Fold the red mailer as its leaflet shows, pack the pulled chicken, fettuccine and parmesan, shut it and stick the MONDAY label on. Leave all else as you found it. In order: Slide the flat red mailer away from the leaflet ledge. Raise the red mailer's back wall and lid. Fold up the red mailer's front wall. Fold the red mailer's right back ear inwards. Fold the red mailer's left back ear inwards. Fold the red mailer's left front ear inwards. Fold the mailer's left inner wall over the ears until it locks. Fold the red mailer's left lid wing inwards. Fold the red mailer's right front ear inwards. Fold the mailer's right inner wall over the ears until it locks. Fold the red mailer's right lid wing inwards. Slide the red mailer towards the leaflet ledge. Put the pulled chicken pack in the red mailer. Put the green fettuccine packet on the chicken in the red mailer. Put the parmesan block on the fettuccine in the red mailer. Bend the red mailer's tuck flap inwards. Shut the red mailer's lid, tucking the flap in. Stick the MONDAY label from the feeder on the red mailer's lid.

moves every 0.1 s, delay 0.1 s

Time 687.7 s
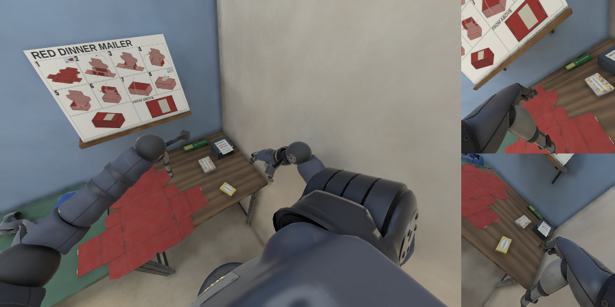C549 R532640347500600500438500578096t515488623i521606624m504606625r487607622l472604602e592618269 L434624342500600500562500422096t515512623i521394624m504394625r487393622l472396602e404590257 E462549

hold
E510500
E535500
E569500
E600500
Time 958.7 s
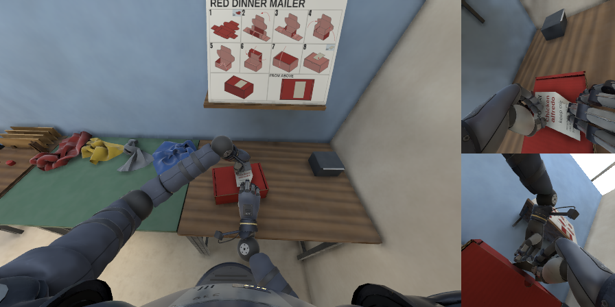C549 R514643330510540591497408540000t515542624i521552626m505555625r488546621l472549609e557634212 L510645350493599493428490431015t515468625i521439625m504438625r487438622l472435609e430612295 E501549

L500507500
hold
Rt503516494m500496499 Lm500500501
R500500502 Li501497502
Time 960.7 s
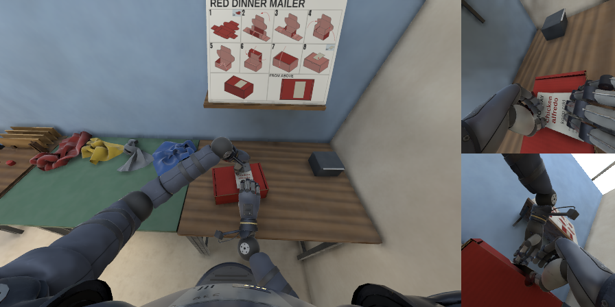C549 R514643330510540591497409540015t515530624i521561626m504560625r488561621l473563609e557634212 L510646350493600493428491431014t515468625i521440625m504438625r487438622l472435609e430612295 E501549

R502501491t500503500
R502501486 Li500489502
R503501479t499503500
R504501475
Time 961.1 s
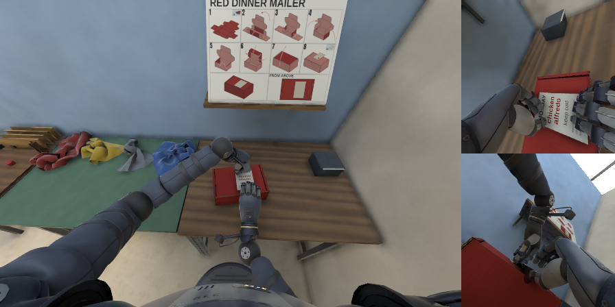C549 R514644326510540591497409540013t516532625i521561626m504560625r488561621l473563609e559633209 L510646350493600493428491431015t515468625i521438625m504439625r487438622l472435609e430612295 E501549

R504500473t498502499 Li500490502
R504500474
R503500480e511493487
R502500488t500499500e509496493 Li500493502m500501500
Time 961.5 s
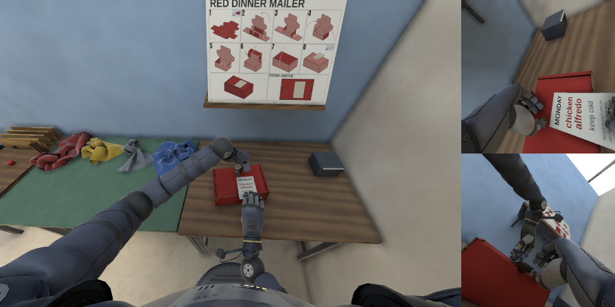C549 R516644315510540591497409540011t514534624i521561626m504560625r488561621l473563609e563629202 L510646350493600494428491431017t515468625i521436626m504437626r487438622l472435609e430612295 E501549

R502501495
R501501499 Li500494501m500501499
R500500501t501500501
Li500494501
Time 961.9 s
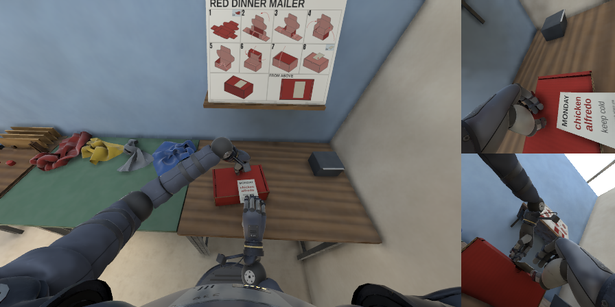C549 R516644313510540591497409540012t515533625i521561626m504560625r488561621l473563609e565629201 L510646350493600493428491431016t515468625i521436626m504438625r487438622l472435609e430612295 E501549

hold
Li500495502
hold
R500501502 Li500496501
Rt500499499
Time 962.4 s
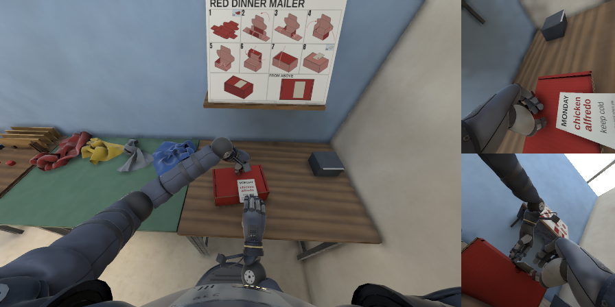C549 R516644313510540591497409540012t515534625i521561626m504560625r488561621l473563609e564629201 L510646350494600494428491431016t515468625i521437626m504438625r487438622l472435609e430612295 E501549

hold
hold
R500500501 Li500496501
hold
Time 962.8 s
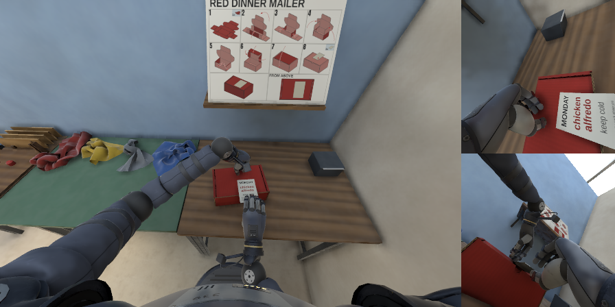C549 R516644314510540591497409540013t515533624i521561626m504560625r488561621l473563609e564629201 L510646350494600494428491431015t515468625i521437626m504438625r487438622l472435609e430612295 E501549

R500501502 Li500497501
R500502504
R500503506
R499503507
R499503505t500501501
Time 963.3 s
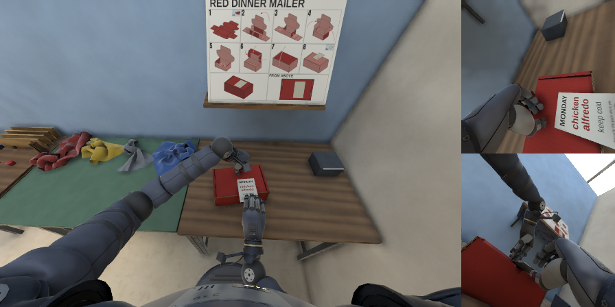C549 R516644315510540591497409540013t515533624i521561626m504560625r488561621l473563609e564630202 L510646350494600494428491431015t515468625i521437626m504438625r487438622l472435609e430612295 E501549

L497506500i500497500
Li500498500
hold
R500500501
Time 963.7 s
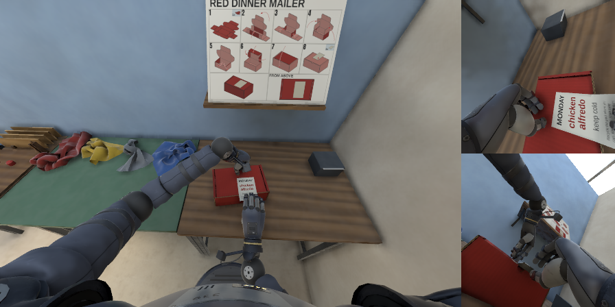C549 R516645316510540591497409540012t515534625i521561626m504560625r488561621l473563609e563630203 L510646350494600493428491431016t515468625i521437625m504438625r487438622l472435609e430612295 E501549

Rt500507500i500494500m500496501r500496500l500495500
Li500499501
Rt500501499i500493499m500495500r500495500l500495500
Ri500494499m500494499r500495500l500495500
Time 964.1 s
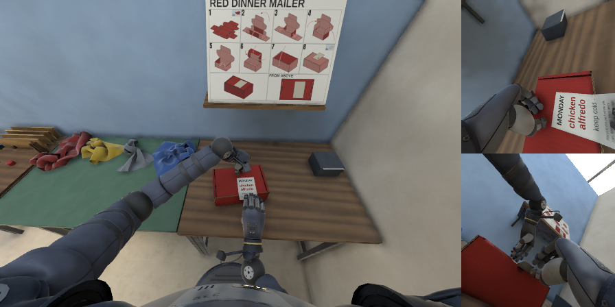C549 R516645316510540591497409540002t515539625i521556626m504557626r488557621l472559609e564630203 L510646350494600494428491431015t515468625i521437625m504438625r487438622l472435609e430612295 E501549

Rm500494500r500495500l500495500 Li500499501
Rt500507499i500499500m500500499r500494500l500495500
R500499501t500512498i500498499m501501499
R500498502t501514496i500496498m501500499 Li500499500
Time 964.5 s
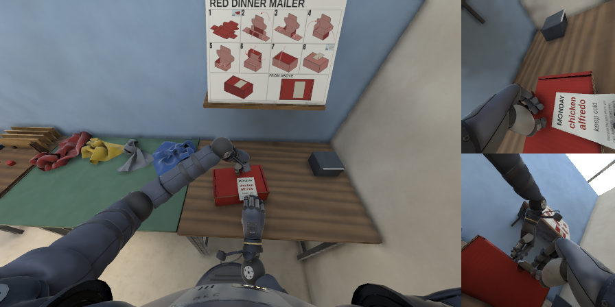C549 R516645316510540591497409540000t515540624i521553626m504554625r487550622l472552609e564630203 L510646350494600494428491431015t515468625i521438626m504438625r487438622l472435609e430612295 E501549

R500495502i500494497m500497498r500498499
R499492503i500493497m500496498l500499500
R499490504 Li499500500
R499489504 Li499500500
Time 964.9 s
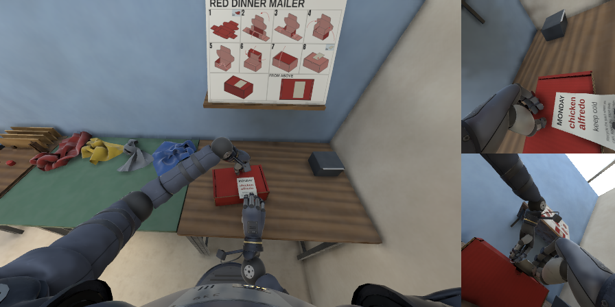C549 R516641317510540591497409540000t516542624i522553625m504554625r487549621l472551609e562630202 L510646350494600494428491431015t515468625i521438625m504438625r487438622l472435609e430612295 E501549

R499490504t501509497m500497499
R499492503
Li500500501
hold
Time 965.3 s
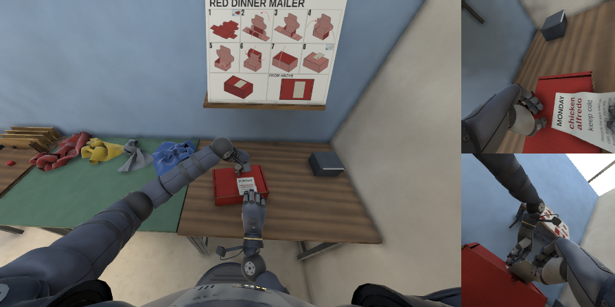C549 R516638318510540591497409541000t516542624i522553625m504554625r487549621l472551609e561629201 L510646350494600493428491431015t515468625i521438625m504438625r487438622l472435609e430612295 E501549

hold
R500500501
hold
R499497502 L497503500499501501500i501500500
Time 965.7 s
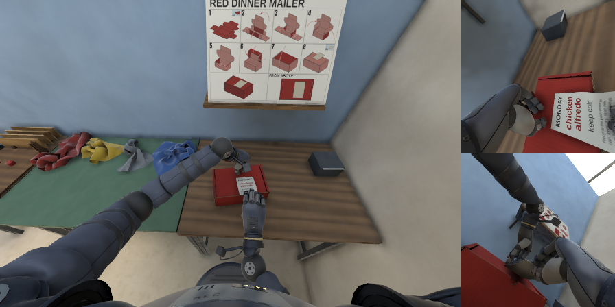C549 R516638318510540591497409540000t516542624i522553625m504554625r487549621l472551609e561630201 L510646350494600494428491431015t515468625i521438626m504438625r487438622l472435609e430612295 E501549

R499493503 L496498499499502501500
R499486505e500500500 L491493498499502501500i500500499
R499479506500499500500e503501504 L481489495500502501500
R499477510e503504510 L470489492
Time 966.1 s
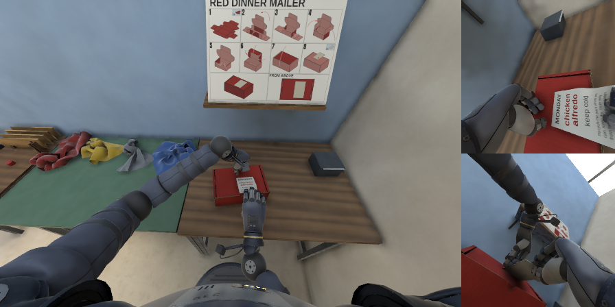C549 R516633319509540591497409541000t516542624i522553625m504554625r487549621l472551609e561630201 L506643349492599493426490433015t515468625i521438625m504438625r487438622l472435609e426611295 E501549

R498482517500499500500e501507517 L462491491
R496487523e500509523 L463494492
R496490526500499500500e500509527 L472496495
R497492524e500508525 L484499496
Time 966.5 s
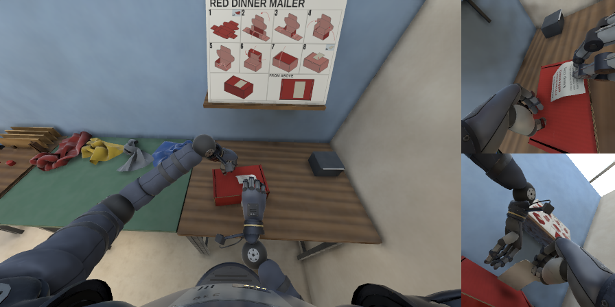C549 R515627327508540591496409541000t516542624i522553625m504554625r487549621l472551609e562633211 L493640346492599493426490434015t515468625i521438625m504438625r487438622l472436609e414611290 E501549

R499494518500499500500e501506520
R499497510e501503512
hold
hold
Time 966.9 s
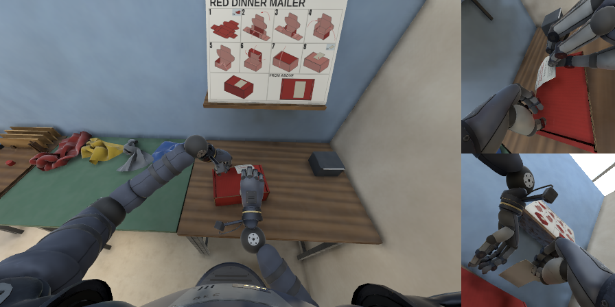C549 R514625333507540591496409541000t516542624i522553625m504554625r487549621l472551609e561635216 L490640345492599493426490434015t515468625i521438625m504438625r487438622l472435609e412610290 E501549

R500500499
hold
R500501500
R500505500e507501505
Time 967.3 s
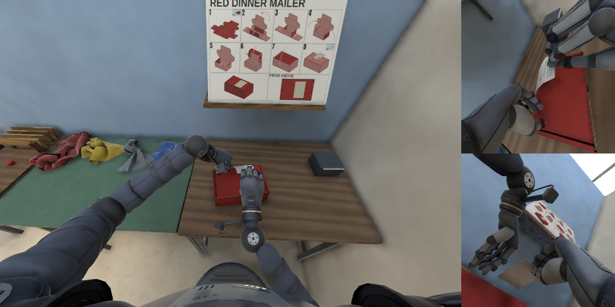C549 R514625333507540591496409541000t516542624i522553625m504554625r487549621l472551609e562635216 L490640345492599493426489434015t515468625i521438625m504438625r487438622l472436609e413610290 E501549

R500510498e514501509
R500515497e515500509
R500517497
R500518495
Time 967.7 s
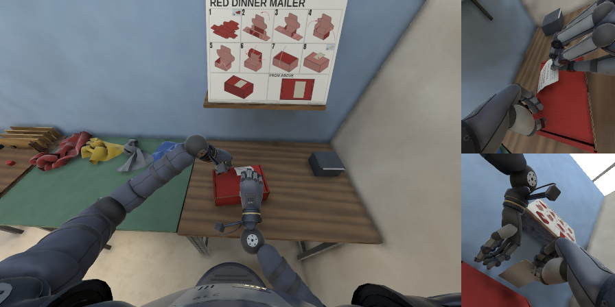C549 R514629332507540591496409540000t516542624i522553625m504554625r487549621l472551609e567635219 L490640345492599493426489434015t515468625i521438625m504438625r487438622l472436609e412610290 E501549

R500517494 L503500500500502499500
R500516493 L510500502500505499500
R501515493 L522500505501510498500
R502515494 L534500507502516497500
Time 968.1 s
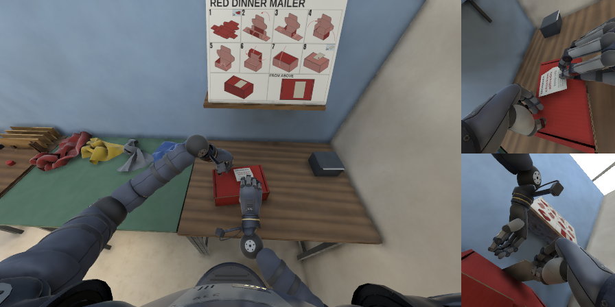C549 R514636330507540591496409540000t516542624i522553625m504554625r487549621l472551609e569634219 L494640346493600494423490437015t515468625i521438625m504438625r487438622l472436609e416610292 E501549

R501515495 L540502508502519497500
R501513496i499492497 L540503508502519497500
R500510497 L529507506502514497500
R500507498 L513512502501507498500
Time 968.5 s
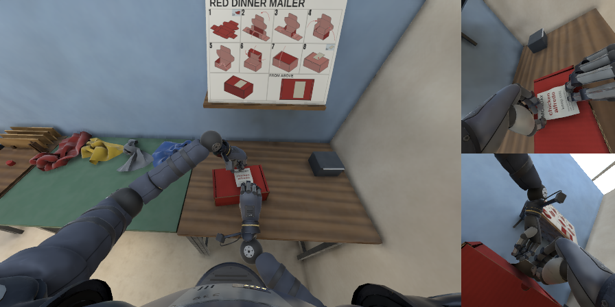C549 R514643328507540591496409540000t516542624i522552625m504554625r487549621l472551609e570634219 L510642349496600498408496461015t515468625i521438625m504438625r487438622l472436609e426608297 E501549

R500504498 L502514500
L499512500
L499509500
L500507499
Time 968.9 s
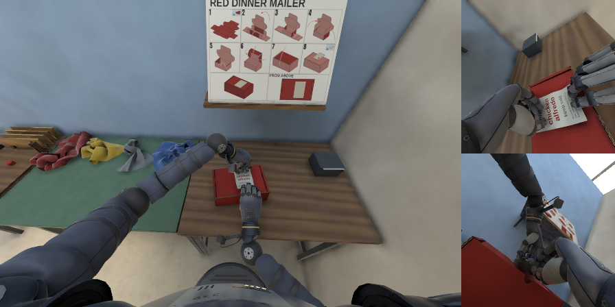C549 R514644327507540591496409540000t516542624i521552625m504554625r487549621l472551609e570634219 L512646350497600498407497463015t515469625i521439625m504438625r487438622l472436609e428610296 E501549

L499508499
L499507500500500501500i500499501m500499501
Lt501499499
hold
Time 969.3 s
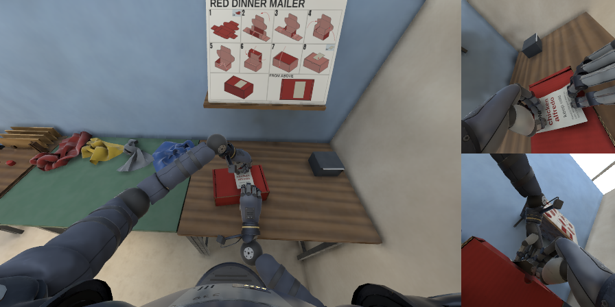C549 R514644328507540591496409540000t516542624i522552625m504553625r487549621l472551609e570634219 L512646350497600499407497463015t514469625i521439625m504439625r487438622l472436609e428610297 E501549

Lt501498499
L497504499500500500500t500500501i500497501
L497499498500500498500t500500501i500496502m500497502
L498496493501499497500
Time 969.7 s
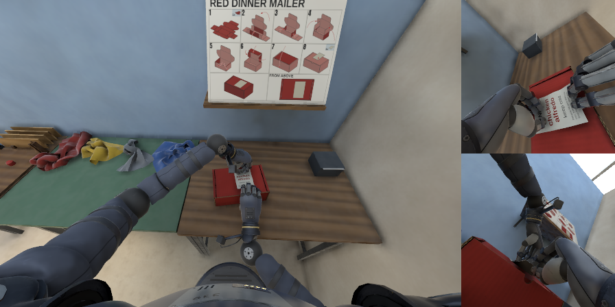C549 R514644328507540591496409540000t516542624i521552625m504553625r487549621l472551609e570634219 L511646350498600500407498463014t515468624i521439625m504439625r487438622l472436609e427610296 E501549

R500500500 L500493486501499497500i500497501m500498501
L502493481i500501499m500500499
Rt502510497m500498499 L502496478m500501499
L502501482
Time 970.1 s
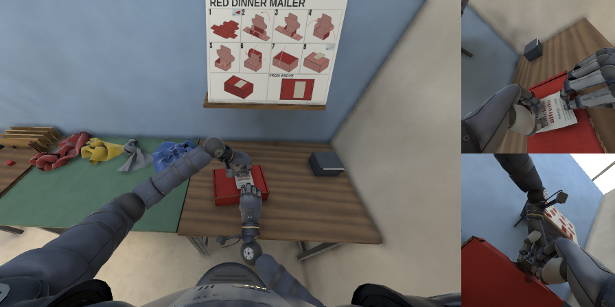C549 R514644327507540591496409540000t516541624i521552625m504553625r487548621l472551609e570634219 L512644344502600501407502462015t515468625i521437626m504437626r487438622l472436609e424612292 E501549

L501506490
L500509497
L500511500
L500510500
